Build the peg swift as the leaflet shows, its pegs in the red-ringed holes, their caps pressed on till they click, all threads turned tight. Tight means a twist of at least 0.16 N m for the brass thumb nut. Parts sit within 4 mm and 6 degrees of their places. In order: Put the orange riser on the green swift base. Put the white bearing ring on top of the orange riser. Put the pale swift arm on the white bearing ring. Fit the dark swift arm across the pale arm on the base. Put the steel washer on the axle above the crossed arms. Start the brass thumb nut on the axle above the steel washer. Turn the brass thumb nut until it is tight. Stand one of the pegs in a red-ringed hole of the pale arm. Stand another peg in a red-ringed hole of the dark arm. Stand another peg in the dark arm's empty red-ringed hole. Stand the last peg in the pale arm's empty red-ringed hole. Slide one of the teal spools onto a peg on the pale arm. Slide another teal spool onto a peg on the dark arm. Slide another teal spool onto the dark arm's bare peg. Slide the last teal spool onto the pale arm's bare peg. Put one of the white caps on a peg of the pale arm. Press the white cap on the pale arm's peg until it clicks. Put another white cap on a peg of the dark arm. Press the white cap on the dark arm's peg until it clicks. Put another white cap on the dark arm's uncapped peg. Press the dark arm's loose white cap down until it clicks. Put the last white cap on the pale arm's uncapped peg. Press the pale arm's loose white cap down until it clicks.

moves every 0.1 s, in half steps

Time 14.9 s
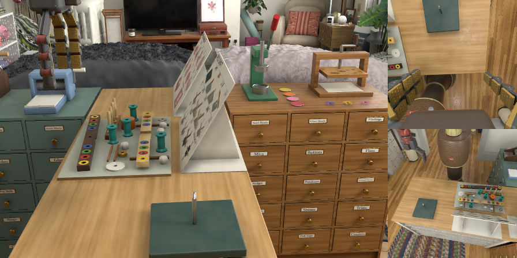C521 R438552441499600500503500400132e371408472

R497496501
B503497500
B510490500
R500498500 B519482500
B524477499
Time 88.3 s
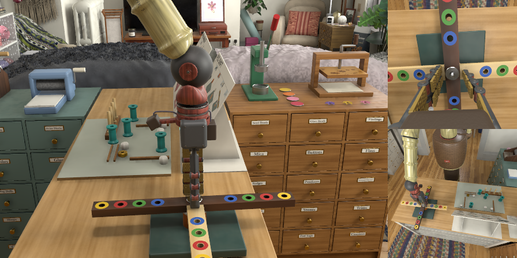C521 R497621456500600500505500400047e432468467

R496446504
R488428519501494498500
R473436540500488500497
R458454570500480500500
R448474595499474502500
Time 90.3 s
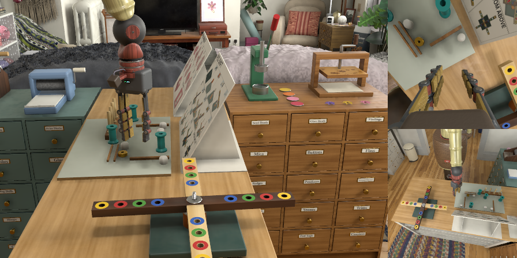C521 R457613527500600499592500462045e414448513

R441510598503462499500
R440514600502466501500
R443520595502472501500
R458530570502480501500
R473536545502488501500
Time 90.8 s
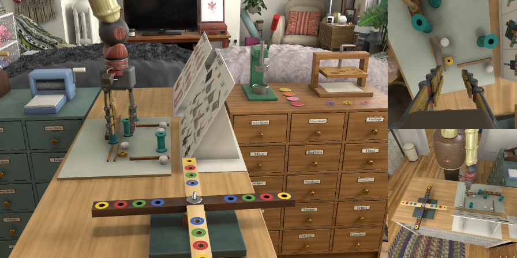C521 R443618551500600499599500489045e408451530

R487524516
R496506503
hold
hold
hold
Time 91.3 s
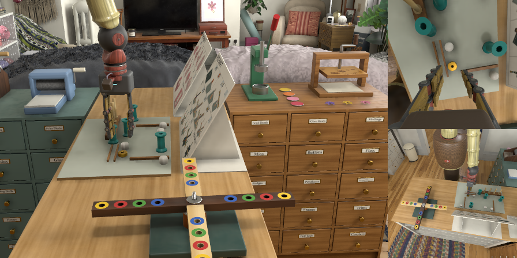C521 R442622553500600500600500491045e408454532

hold
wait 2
R499496497
R499496497
hold
hold
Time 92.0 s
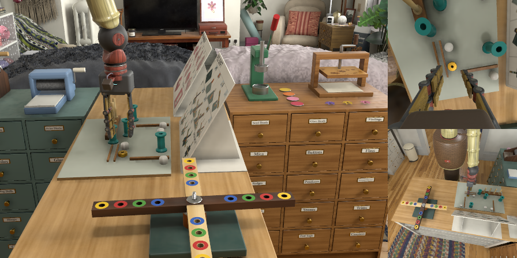C521 R442622553500600500600500491045e409454532

R499518497
R499538497
R496554498
R498552499501500498471
R496544498
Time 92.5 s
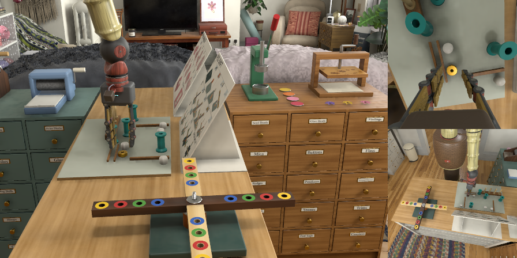C521 R442632553500600500600500491045e412463534

R497532496
R498514499
hold
hold
hold
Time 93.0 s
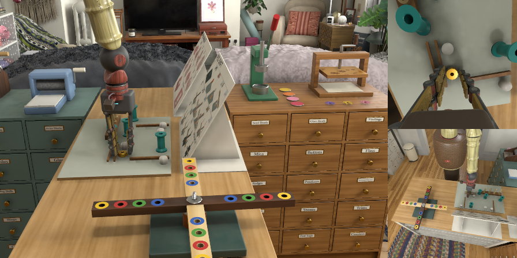C521 R442636553500600500600500491029e413467535

hold
hold
hold
R500472496500498500500
R505448487
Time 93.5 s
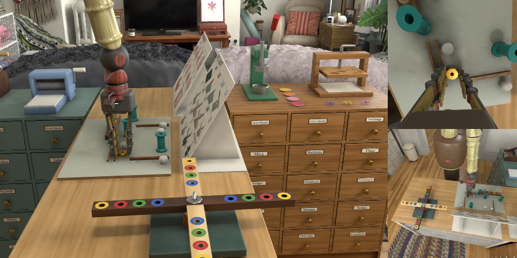C521 R442635553500600500600500491027e412466535

R519430463500492500500
R531432435499486502500
R546442413500480500500
R554456402500474500500
R554468397498470499500
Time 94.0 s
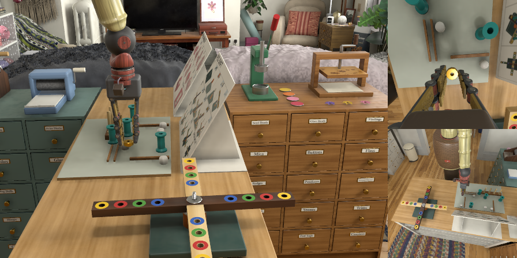C521 R451621537500600501600500505027e414454520

R558472399498466499500
R554476402498462499500
R552478405498458499500
R548480410498458499500
R546482413498458499500
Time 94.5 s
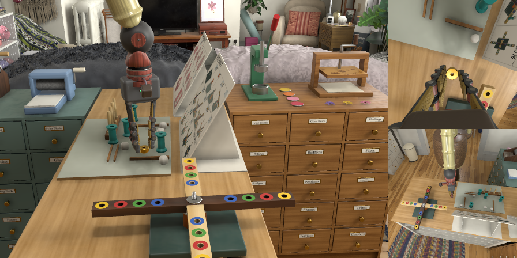C521 R464616515500600501594500534027e419451503

R545482415498458499500
R544482417498458499500
R544480417498460499500
R548478414498460499500
R551478409498460499500
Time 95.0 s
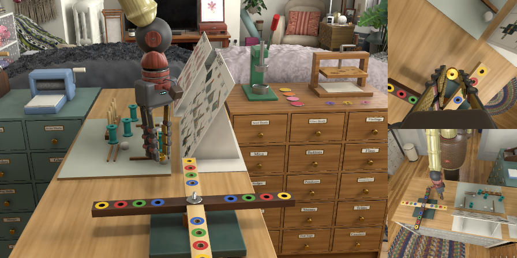C521 R477611492499600501574500568027e423451489

R551478403498460499500
R554476397499462497500
R555476396498466499500
R554482397500470500500
R553490404498476499500
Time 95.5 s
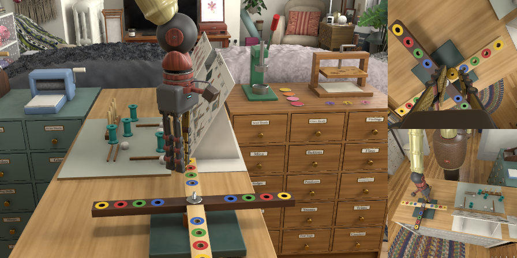C521 R491607467499600501549500587027e426454474

R539508428498484499500
R523520455498490499500
R508518484
hold
hold
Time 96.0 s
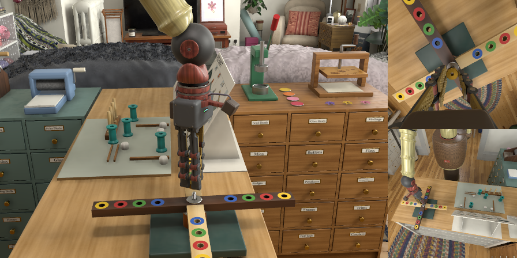C521 R497610456499600500541500591027e429460468

hold
R497496501
hold
R498498499
R497504501
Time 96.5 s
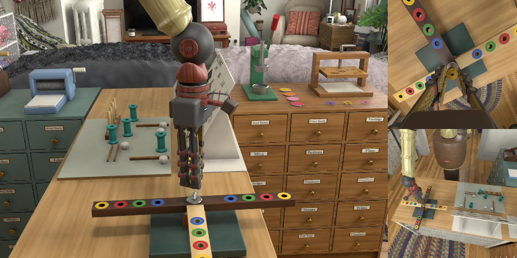C521 R497610456500600500541500591027e429460468

R497508501
R497506501
R497500501
hold
hold
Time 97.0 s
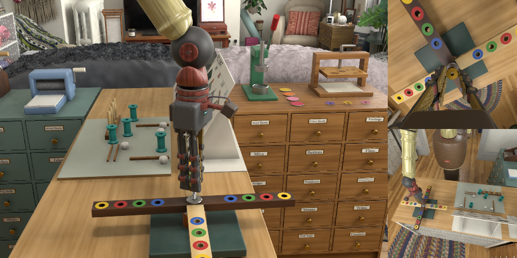C521 R497612456500600500541500591027e429461468

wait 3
R497496501
hold
hold
R497502501
R497510501
R496514503
R497514501
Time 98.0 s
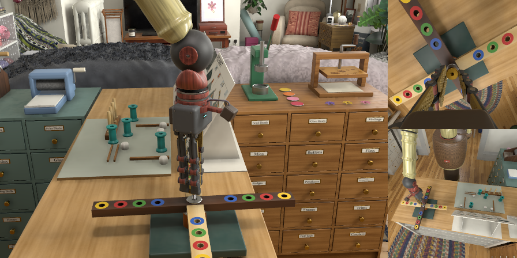C521 R497614456500600500541500591027e430463468

R497510501
R497506501
R497500501
hold
hold
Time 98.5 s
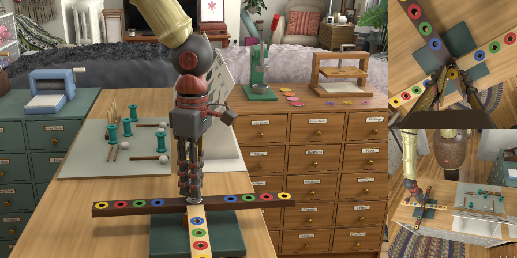C521 R497616456500600500541500591027e430464468

R497500501500544500500
R497500501501590498500
R497500501501616498500
R497500501500620500500
R497500501502620501500
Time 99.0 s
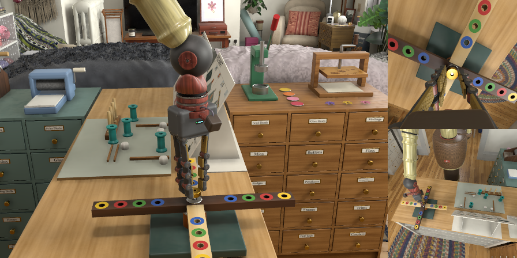C521 R497616456500600500590500543027e430464468

R498500499503618499500
R498500499503618499500
R498500499500620500500
R498500499500620500500
R498500499500620500500
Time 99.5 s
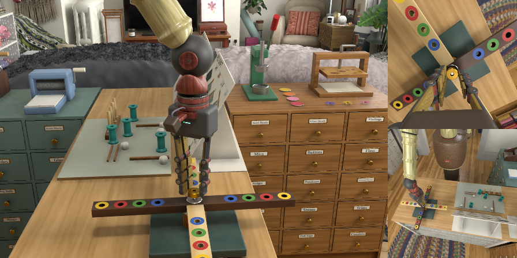C521 R497616456500600500584500445027e430464468

R498500499500620500500
R498500499501618498500
R496500498501618498500
R496500498501620498500
R496500498502620501500
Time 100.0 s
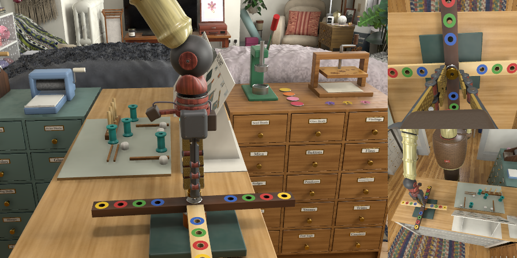C521 R497616456500600500496500400027e430464468

R496500498502618501500
R496500500501618498500
R496500500501620498500
R496500500501620498500
R496500500502620501500
